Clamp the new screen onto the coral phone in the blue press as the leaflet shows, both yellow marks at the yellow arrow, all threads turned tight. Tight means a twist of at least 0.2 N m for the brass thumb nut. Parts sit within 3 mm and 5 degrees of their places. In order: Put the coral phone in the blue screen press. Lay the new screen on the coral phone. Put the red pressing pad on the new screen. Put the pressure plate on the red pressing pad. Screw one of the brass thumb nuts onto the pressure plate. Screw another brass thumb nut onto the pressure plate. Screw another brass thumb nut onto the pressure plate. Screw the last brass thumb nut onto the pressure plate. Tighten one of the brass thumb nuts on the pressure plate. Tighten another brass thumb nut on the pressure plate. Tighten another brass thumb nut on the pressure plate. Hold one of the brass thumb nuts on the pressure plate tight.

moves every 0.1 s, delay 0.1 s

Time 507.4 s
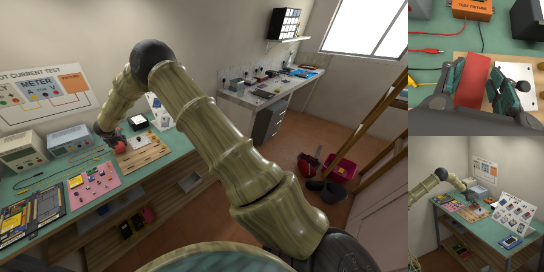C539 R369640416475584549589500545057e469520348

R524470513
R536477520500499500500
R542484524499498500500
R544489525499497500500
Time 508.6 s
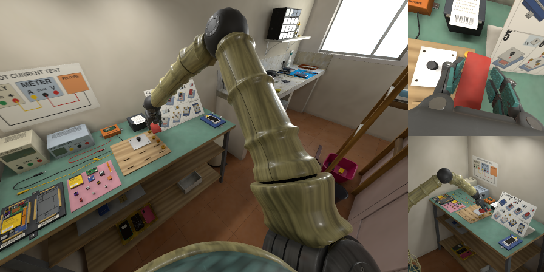C539 R425629447471584546584500554057e519508366

R544499526500498500500e545508513
R544499525500497500500e547510513
R545498525e548512511
R545498525500498500500e547514510
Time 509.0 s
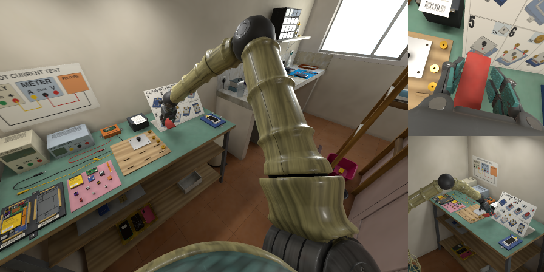C539 R443628457469584545583500556057e539512371

R545499525500497500500e547516509
R545499525e546518507
R545499525500498500500e545520505
R545498525500498500500e544521504
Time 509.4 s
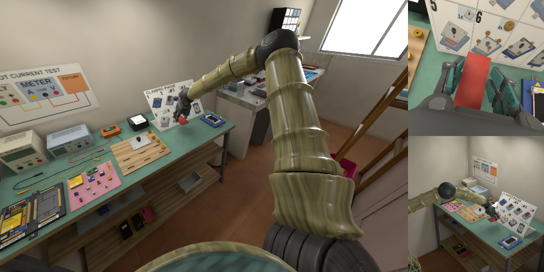C539 R463628468468584544581500559057e560520374

R544497525500498500500e542522503
R544498525500497500500e539523502
R545499525500497500500e536522500
R545499525500498500500
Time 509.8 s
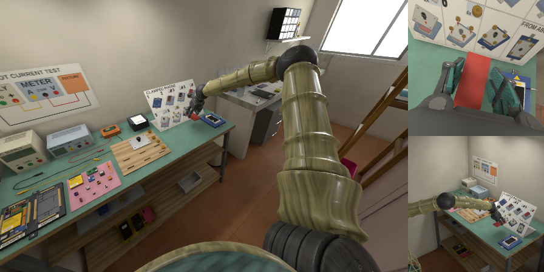C539 R483628480466584542578501563057e578530375

R544498525501498500500
R543500524501498500500
R543501524500498500500
R540503523
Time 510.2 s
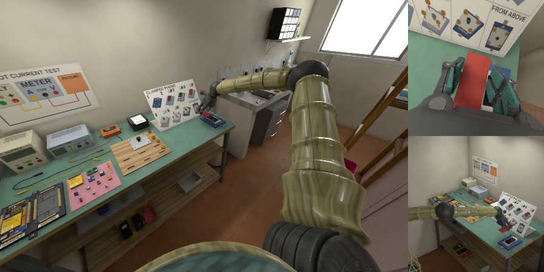C539 R503628491464584541576501565057e590541375

R534506519500499500500
R526509514
R515510508501500500500
R507511504
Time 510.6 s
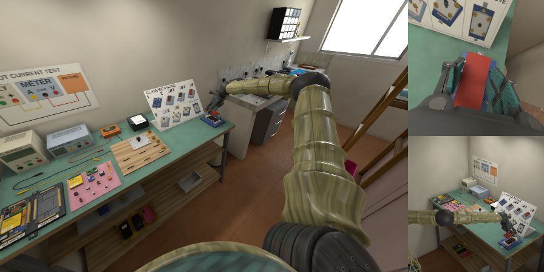C539 R516633498463584541575501566057e594548375

R502507501
hold
hold
hold
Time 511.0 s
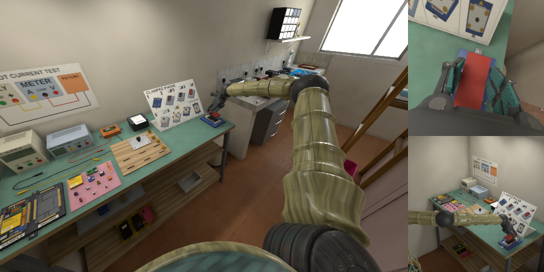C539 R516634498464584541575500566057e594549376

hold
hold
R499498499
hold
R499498498
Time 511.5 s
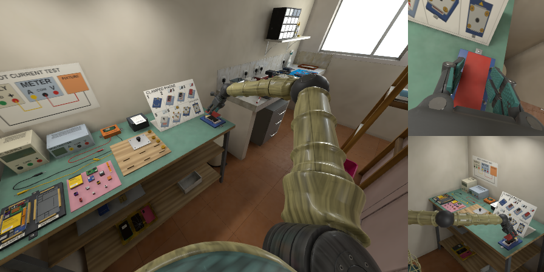C539 R516634498464584541575500566057e594549376

hold
hold
hold
R499505500
R500512500
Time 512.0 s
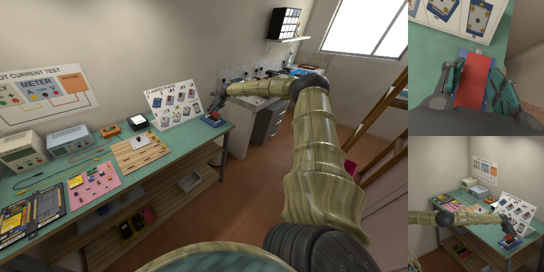C539 R516635498464584541575500566057e594549376

R500516500
R500517500
R500515499
R500512499
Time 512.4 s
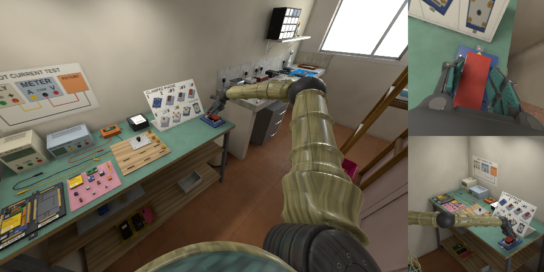C539 R516641498464584541575501566057e593553377

R500509499500500499500
R499507499
R499503499
R500500499500500500510
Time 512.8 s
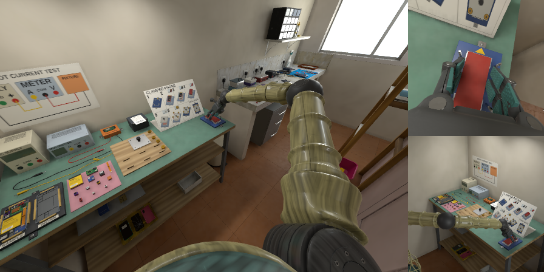C539 R516645498465584541575500566057e593554377

R500500500500500500509
hold
R499499499
hold
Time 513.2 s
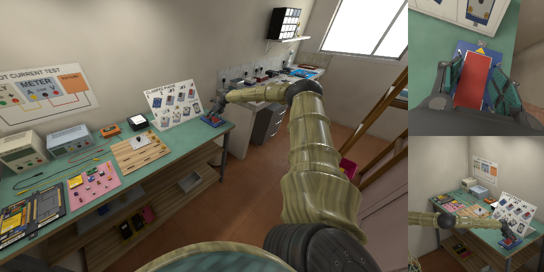C539 R516646498465584541575500566066e593554377

hold
hold
R500491499
R500481497e503488496
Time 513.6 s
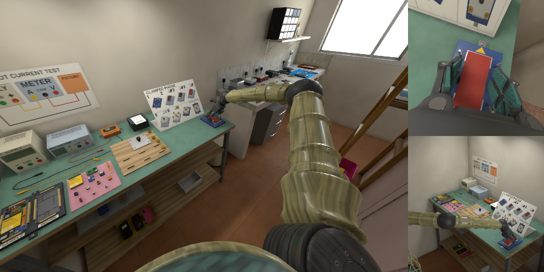C539 R516643498464584541575500566066e593553377

R497472493
R490470488500501500478
R478473481
R467478475499502500500
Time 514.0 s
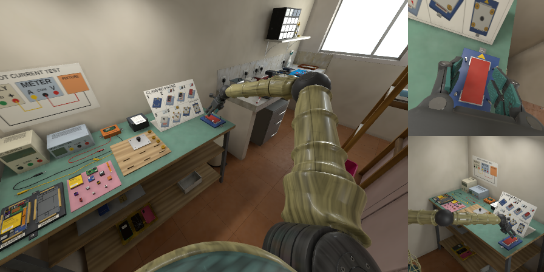C539 R511633493464584542576500565048e594545374

R460484472499503500500
R457490471500503499500e477470499
R456495471500503499500e471470500
R456497472500503500500e469472500
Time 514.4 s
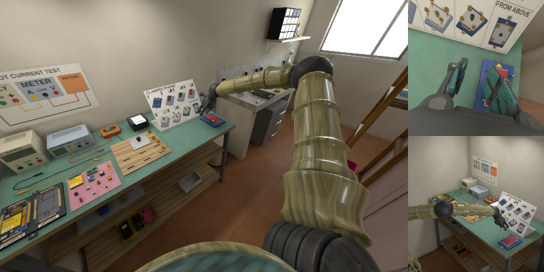C539 R493628481467584543579500561044e585531374

R456499472499503500500e466474500
R456499472499503500500
R456499472500503500500
R455499472500503500500
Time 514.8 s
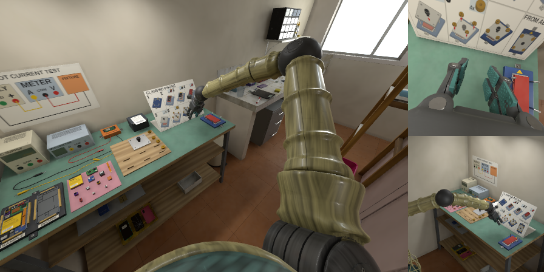C539 R474628468469584544582500557044e569520373

R456499472
R456499472500502499500e454478493
R456499473500503499500e450478491
R455499472500503500500e452482490
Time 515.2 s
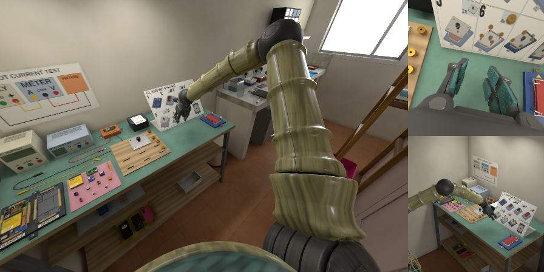C539 R452628455471584546584500554044e549510370

R456499472500503500500e453484489
R457499473500503500500e454486488
R456499472500503500500e455489488
R455499472500503500500e456491487
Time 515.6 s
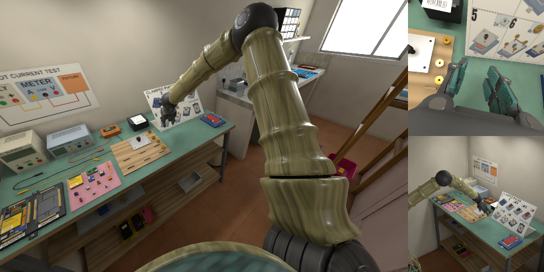C539 R432627443474584547587500549044e528504365

R456499473500503500500e457493486
R456500472500503500500e457495485
R456502473500503500500e458499486
R456503476500503500500e460502487
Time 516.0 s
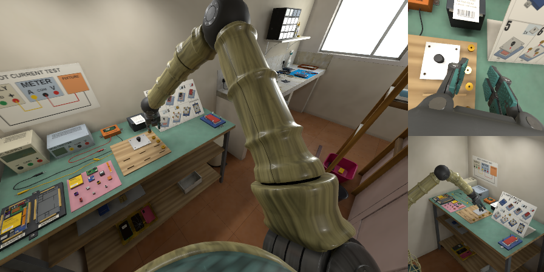C539 R412628431476584548589500545044e508502359

R458506479500502500500e462506489
R462510483500502500500e466510491
R468514491e470515496
R476516498
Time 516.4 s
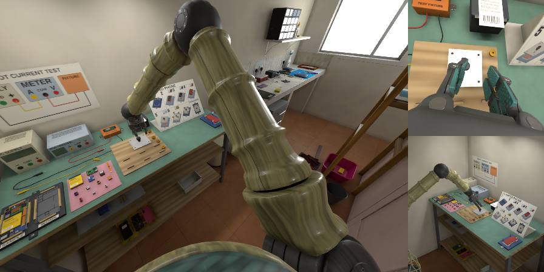C539 R398632425478584549590499543044e493506355

R485515503
R492513504
R498507503
hold
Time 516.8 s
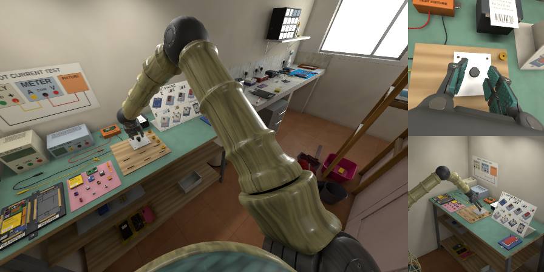C539 R394638426477584549590500543044e488512356

hold
R500499500
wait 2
R501500500
hold
